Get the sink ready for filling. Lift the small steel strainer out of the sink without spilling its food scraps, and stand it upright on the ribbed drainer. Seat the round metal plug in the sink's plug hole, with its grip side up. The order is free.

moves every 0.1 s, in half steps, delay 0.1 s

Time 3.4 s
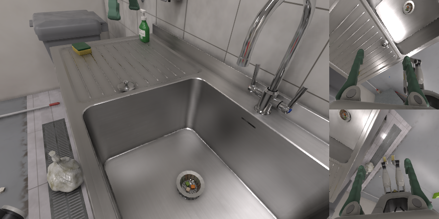C540 R431536282500600500473500404124e398445217 L473532400500600500473500404124e403441422

hold
L508510491500500497500
L521526476498502494500
L535546458495504488500
L549562444494504484500
L555568436494504481500
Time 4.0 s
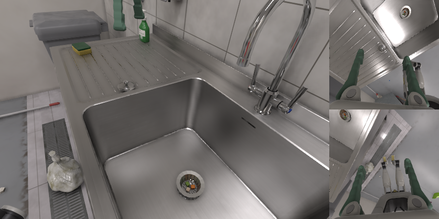C540 R431536282500600500473500404124e398445217 L478539393506600498471500404124e406444423

L557570434493504480500
L557570432492504478500
L556570433492504478500
L557570434491504481500
L555572436493504482500
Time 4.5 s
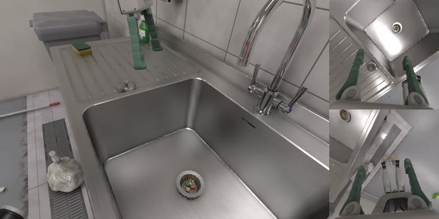C540 R431536282500600500473500404124e398445217 L494558375523597492468500405124e418453422

L554576437493504482500
L551578440493504482500
L549582444494504484500
L548584445495504486500
L545586448494502487500
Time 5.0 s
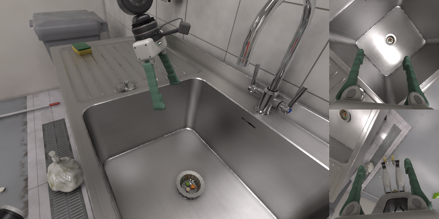C540 R431536282500600500473500404124e398445217 L507580359535593487465500406124e434464414

L543588449495502488500e553574472
L541592453496502490500e550584475
L538594456496502490500e546594476
L538594456498502491500e538602480
L537594457498502491500
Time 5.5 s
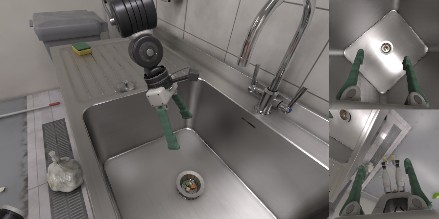C540 R431536282500600500473500404124e398445217 L518604346542589483463500407124e448483405

L532582464
L525562470498502494500
L516542478
L509526489
L505512496
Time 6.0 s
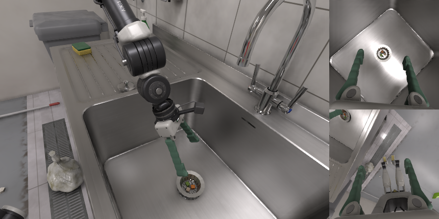C540 R431536282500600500473500404124e398445217 L525621338546587481462500407124e455501396

L502504499
hold
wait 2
R500506500 L498506501
R500520500e510524496 L498522501e501524507
R500536500e516546494 L498540501e501544510
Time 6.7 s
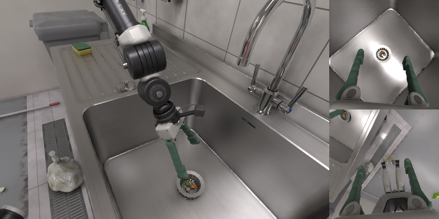C540 R431536282500600500473500404124e398446217 L525623338546587481462500407124e456502395

R500550500e519558494 L497554503e502554509
R503554500e519558494 L502552499e504552505
R501550502e519556494 L502550499e505550503
R500542500e514550495 L502540499e504544505
R499540498e513548497 L502536499e502540506
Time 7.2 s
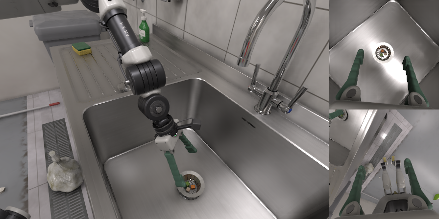C540 R431549283500600500473500404124e403460216 L525636338546587481462500407124e457516397

R500534500e513546497 L500532500e504536507
R500520500e509538498 L500520500e502526509
Re504520499 L503504500
hold
hold
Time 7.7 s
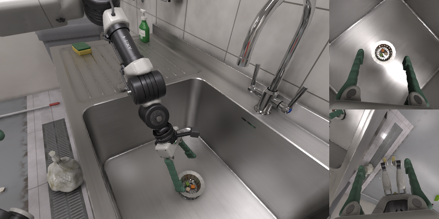C540 R431556282500600500473500404124e406470215 L525642338546587481462500407124e457524398

L497504500500500500500
R500502500
L504510499
L513524494
L519544489
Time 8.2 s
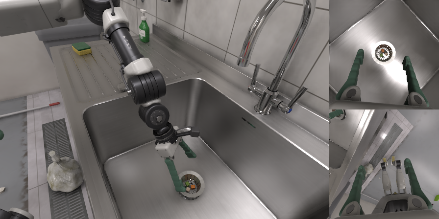C540 R431556282500600500473500404124e406470215 L526643338546587481462500407124e457524398

L525562486
L523566490
L514552495
L506534498
L502520499
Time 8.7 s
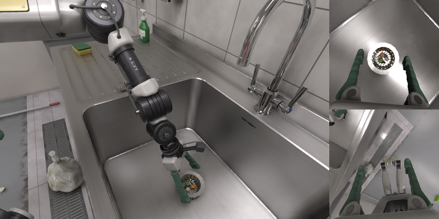C540 R431556282500600500473500404124e406470215 L531657335546587481462500407124e460535390

L500510500
L500504500
hold
hold
hold
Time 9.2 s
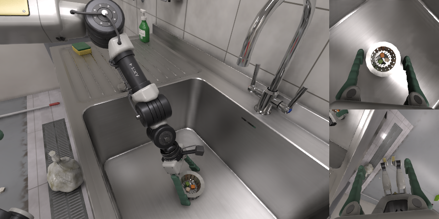C540 R431556282500600500473500404124e406470215 L531660335546587481462500407124e460537388

L500500500500500500464
hold
hold
hold
hold
hold
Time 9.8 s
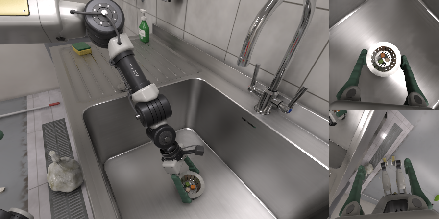C540 R431556282500600500473500404124e406470215 L531660335546587481462500407104e460537388

hold
hold
L500492500
L501474502
L500450506
L495430510
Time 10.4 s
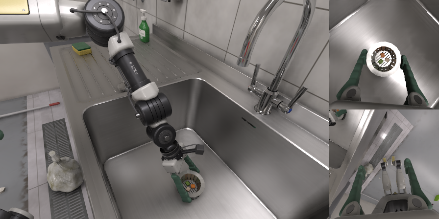C540 R431556282500600500473500404124e406470215 L531658335546587481462500407104e460535389

L493422514
L492430515
L493448514
L497466508
L497482505
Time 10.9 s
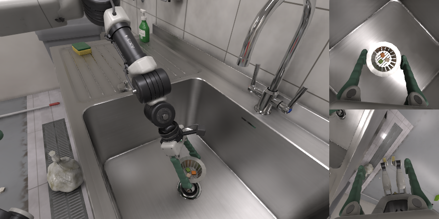C540 R431556282500600500473500404124e406470215 L530640339546587481462500407104e457523398

hold
hold
hold
L497480508
L492458521
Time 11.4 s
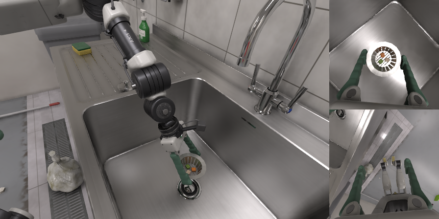C540 R431556282500600500473500404124e406470215 L529637339546587481462500407104e457521399

L485432534
L480416541
L478404545
L477402547
L475400548
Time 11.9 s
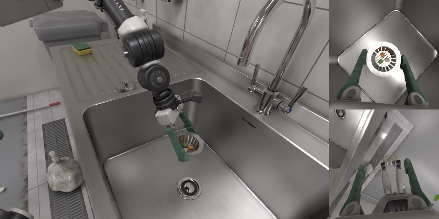C540 R431556282500600500473500404124e406470215 L525616349547586481462500407104e449510411

L477400549
L475404554
L473408558
L468416567
L465426578
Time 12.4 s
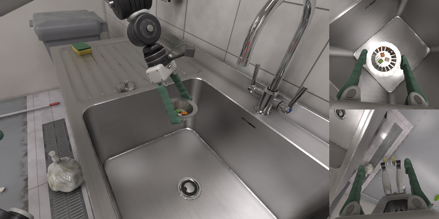C540 R431556282500600500473500404124e406470215 L518590364547586481462500407104e434499427

L460442588
L457456593
L454472599
L453486602
L452496603
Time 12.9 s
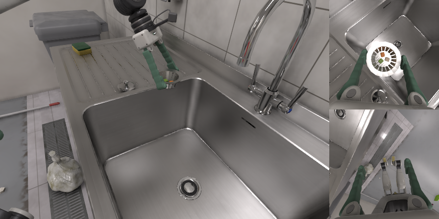C540 R431556282500600500473500404124e406470215 L506578388547586480462500408104e414506445

L454504599
L467506571
L480504541
L488500526
L490500525
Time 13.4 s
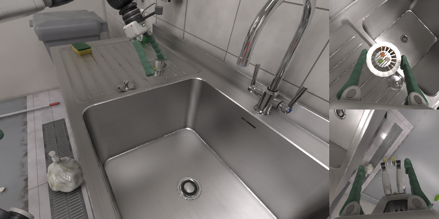C540 R431556282500600500473500404124e406470215 L497578407546586481462500408104e400525454

L488502526
L488504526
L490502525e486516505
L488500523e482504507
L485502526e480502507
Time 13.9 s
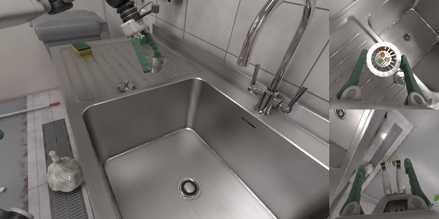C540 R431556282500600500473500404124e406470215 L494578414546587481462500407104e397532455

L484504533e475506508
L485504537e473506508
L483506536e474506507
L483504536e474504507
L482506537e471504507
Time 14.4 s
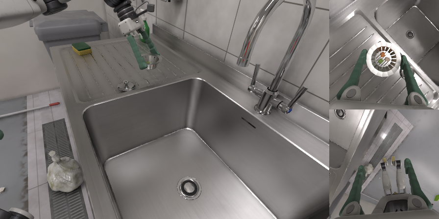C540 R431556282500600500473500404124e406470215 L490579422546587481462500407104e391533457

L477526547e460504509
L475544554e448508508
L482546540e456500507
L492536521e474496504
L497526505e486496502
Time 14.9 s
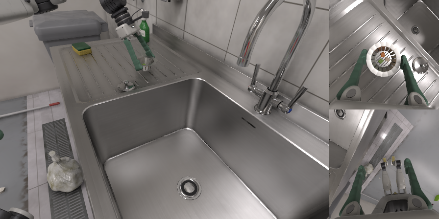C540 R431556283500600500473500404124e406470215 L485588434546587481462500407104e380534458

L500518500
hold
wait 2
L500506500500500500520
hold
hold
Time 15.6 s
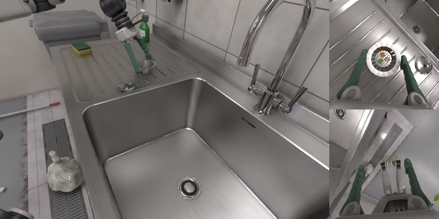C540 R431556282500600500473500404124e406470215 L485590434546587481462500407104e379533459

hold
hold
hold
L498496501
L498480501
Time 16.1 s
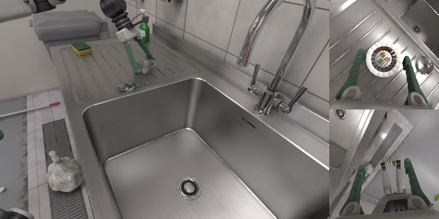C540 R431556282500600500473500404124e406470215 L485591434546587481462500407124e378533459

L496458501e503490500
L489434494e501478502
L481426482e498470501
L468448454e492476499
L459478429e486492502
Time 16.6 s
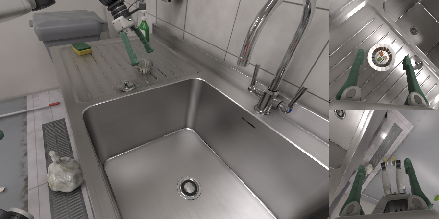C540 R431556282500600500473500404124e406470215 L482578432547586481462500407124e378529459

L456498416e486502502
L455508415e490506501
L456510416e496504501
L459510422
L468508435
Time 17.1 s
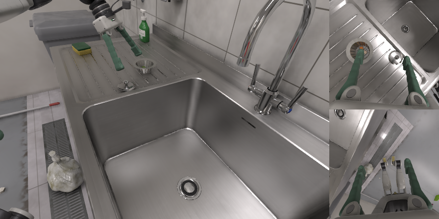C540 R431556282500600500473500404124e406470215 L471577412547587482463501407124e375529459

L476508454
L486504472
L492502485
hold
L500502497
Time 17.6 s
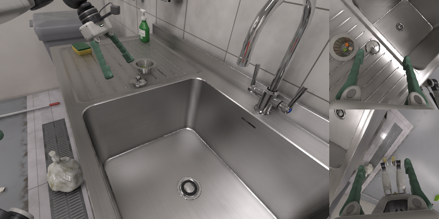C540 R431556282500600500473500404124e406470215 L465578401547587482463501407124e377529459

hold
hold
L519506513500500500460
L544512526500500500460
L563526535500500500460
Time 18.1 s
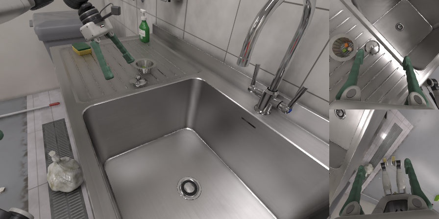C540 R431556282500600500473500404124e406470215 L466579401546587481462500407124e378529459

L570538537500500500460
L549546526500500500460
L521546508502500499460
L504534502500498497463
L500520500e489494502
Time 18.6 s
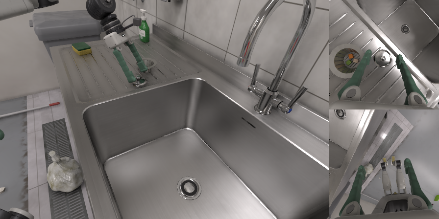C540 R431556282500600500473500404124e406470215 L480589408545587481462500408074e382529458

hold
hold
hold
L500500500
L500500500500500500460
L500500500500500500460
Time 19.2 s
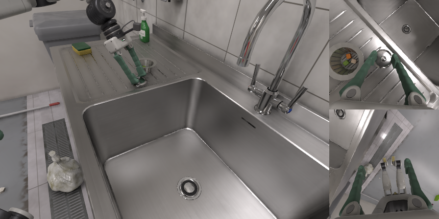C540 R431556282500600500473500404124e406470215 L480591408546587481463500407046e381528459

L500500500500500500460
hold
L500500500500500500465
hold
hold
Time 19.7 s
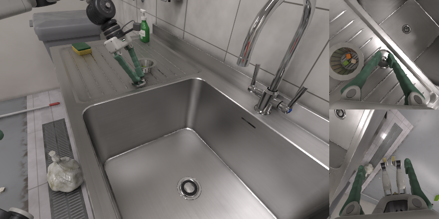C540 R431556282500600500473500404124e406470215 L480591408547587481463500407019e381528459

hold
L500496500
L502478499
L502456496
L505440490
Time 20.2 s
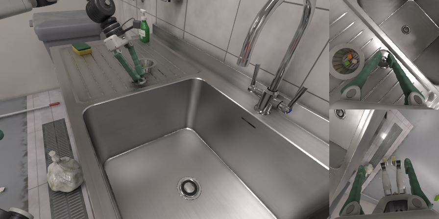C540 R431556282500600500473500404124e406470215 L480588408547586481463500407019e381528459

L508434488
L509448489
L508466491
hold
L502496499
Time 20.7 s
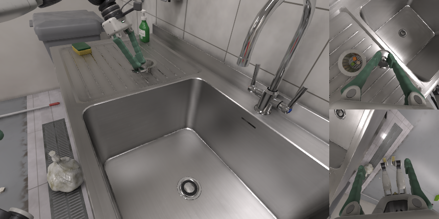C540 R431556282500600500473500404124e406470215 L482575405547586481463500407019e388526457

L500500500
hold
L502500496
L514500480
L531500457
L548500434
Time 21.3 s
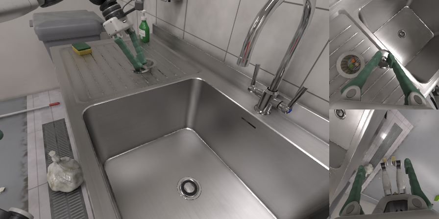C540 R431556282500600500473500404124e406470215 L484575403546587481463500407019e390526457

L558502415
L561506409
L561514412
L560526413500502500500
L560536416
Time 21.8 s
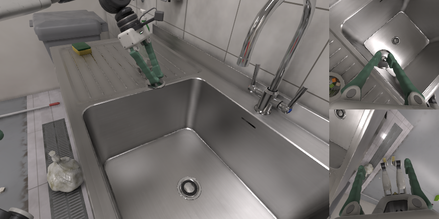C540 R431556282500600500473500404124e406470215 L499577380546587481462500407019e414521448

Re498500501 L555550423e567490452
L549562428
L544572435
L541582443
L538590449
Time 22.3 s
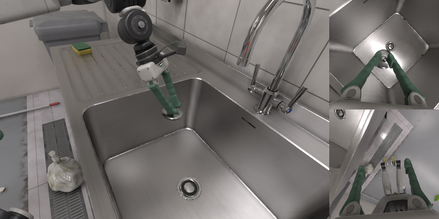C540 R431556282500600500473500404124e406470215 L513594360545587481462500408019e433519433

L533592453
L531594454e540518455
L531594454e542510448
L534592454e545508436
L534592454e543522436
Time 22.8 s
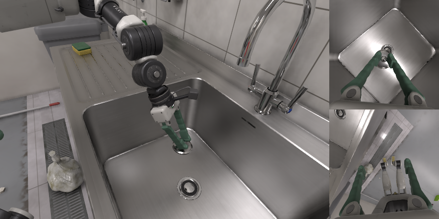C540 R431556282500600500473500404124e406470215 L522619347545587481462500408019e446524420

L531588457
L528580462
L520558472
L512538484
L506520492
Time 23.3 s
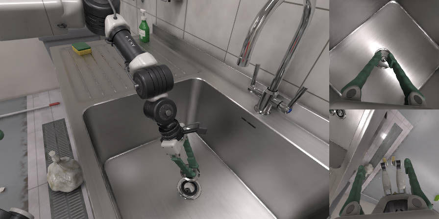C540 R431556282500600500473500404124e406470215 L530639336546587481462500408019e455532404

L503508497
hold
L500502500
hold
L500500500
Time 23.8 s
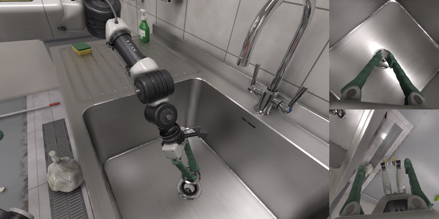C540 R431556282500600500473500404124e406470215 L530641336546587481462500408019e456534402

L500502500
L503524500
L504550499
L506572498
L506580498e506536468
L503564500e506528471
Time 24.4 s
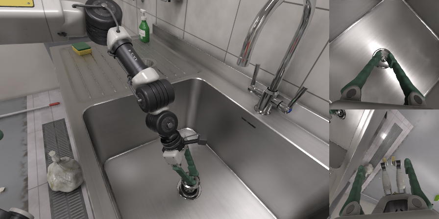C540 R431556282500600500473500404124e406470215 L531650335545587481462500408019e457539398

L502540499
L500524500
L498518501
L498518501
L498524501
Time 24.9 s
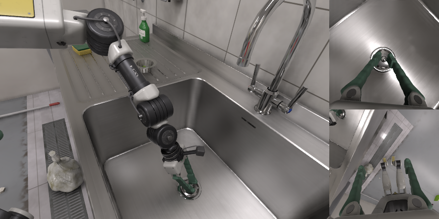C540 R431556282500600500473500404124e406470215 L532661335546587481462500408019e457545393

L497526503
L497530503
hold
L497530503
hold
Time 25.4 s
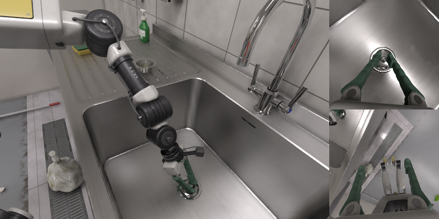C540 R430556282500600500473500404124e406470215 L532661335547586481462500407018e457546393

hold
L497520503
L497510503
L497500503
L497494503
L497492503
hold
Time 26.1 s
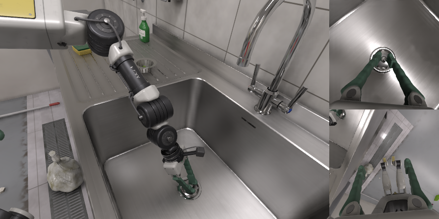C540 R431556282500600500473500404124e406470215 L532661335546587481462500408018e457545393

hold
hold
L498494501500500500540
L498494501500500500540
L498494501500500500540
L498498501500500500536
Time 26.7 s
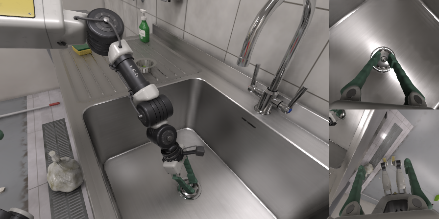C540 R431556282500600500473500404124e406470215 L532660335546587481462500408030e457544394

hold
hold
hold
hold
L498486501
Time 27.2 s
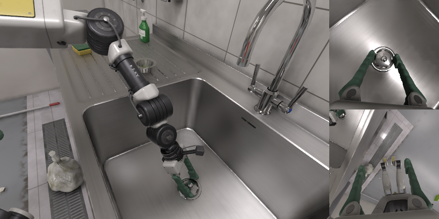C540 R431556282500600500473500404124e406470215 L532660335546587481462500408060e457544394

L494464502
L490436504
L482414507
L479400510
L475398511
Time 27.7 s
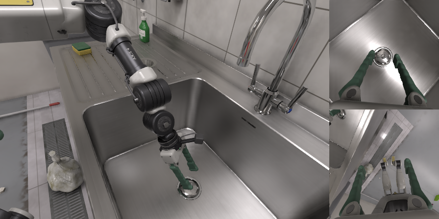C540 R431556282500600500473500404124e406470215 L529645337547586481462500408060e456536400

L472398511
L472398511
L475398511
L475398511
L474398510e477452528
